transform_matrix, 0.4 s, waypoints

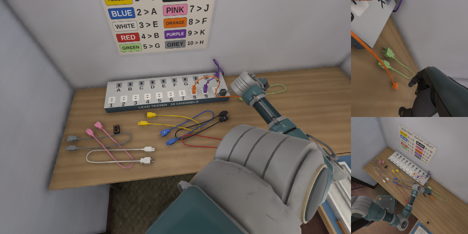R 169 -676 97, -57 -32 -76, 47 -88 1, 33, tips 15 14 124, 15 80 126, 6 44 74, -10 40 66, -22 39 59. Base. Head -45 57. Camera 99 -55 693, 38 -38 -84, -71 -71 0
matrix: 0.671 0.471 -0.573 0.169 0.350 -0.882 -0.315 -0.676 -0.654 0.011 -0.757 0.097; gripper: 0.033; thumb: 0.015 0.014 0.124; index: 0.015 0.080 0.126; middle: 0.006 0.044 0.074; ring: -0.010 0.040 0.066; little: -0.022 0.039 0.059
base: 0.000 0.000 0.000
head: -0.783 1.001

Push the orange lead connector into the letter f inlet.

matrix: 0.660 0.395 -0.639 0.169 0.281 -0.919 -0.278 -0.752 -0.696 0.004 -0.718 0.068; gripper: 0.032; thumb: 0.015 0.015 0.124; index: 0.015 0.079 0.126; middle: 0.006 0.043 0.073; ring: -0.010 0.040 0.065; little: -0.021 0.039 0.059
